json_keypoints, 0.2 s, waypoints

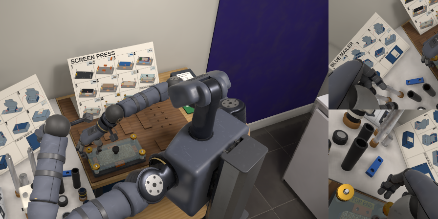R 474 123 70, 0 0 -100, 54 84 0, 38, tips 15 20 124, 24 73 126, 6 73 126, -10 40 66, -21 39 59. L 401 310 321, -1 0 -100, -97 25 0, 14, tips 15 -27 124, 15 -67 125, 6 -43 74, -10 -40 66, -21 -39 60. Base. Camera -383 739 1311, 46 -57 -68, -73 -67 7
{"right": {"points": [474.3, 123.4, 190.2, 458.5, 98.4, 70.3, 489.9, 147.4, 70.1], "thumb": [14.6, 20.2, 124.3], "index": [23.7, 73.3, 125.6], "middle": [6.3, 73.3, 125.7], "ring": [-9.5, 40.4, 66.0], "little": [-21.4, 39.0, 59.3]}, "left": {"points": [401.2, 310.0, 440.8, 384.3, 314.1, 320.9, 416.9, 305.6, 320.7], "thumb": [15.0, -26.6, 124.1], "index": [15.0, -67.3, 125.4], "middle": [5.9, -43.3, 73.7], "ring": [-10.1, -40.4, 66.0], "little": [-21.3, -38.8, 59.8]}, "base": [0.0, 0.0, 0.000]}

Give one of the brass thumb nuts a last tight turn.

{"right": {"points": [492.8, 115.5, 188.6, 479.6, 90.3, 68.4, 506.3, 141.9, 68.7], "thumb": [14.4, 20.3, 124.6], "index": [23.8, 73.6, 125.8], "ring": [-9.5, 40.4, 65.5], "little": [-21.1, 39.5, 58.8]}, "left": {"points": [400.9, 310.5, 440.9, 384.0, 314.6, 320.9, 416.6, 306.1, 320.8], "thumb": [15.2, -26.5, 124.2], "index": [14.8, -67.0, 125.4], "middle": [5.8, -43.2, 73.2], "little": [-20.5, -38.9, 59.3]}}
